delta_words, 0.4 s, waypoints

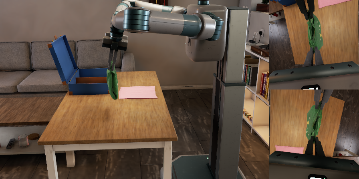R -141 399 1718, -20 97 -14, -98 -20 -2, 8. L -139 399 1580, -21 97 13, 98 21 2, 8. Base. Camera 701, -1 32 95, 100 2 0

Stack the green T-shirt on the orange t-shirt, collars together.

R near 1 tipaway 0 close 4 L near 1 tipaway 0 close 3 B519407500
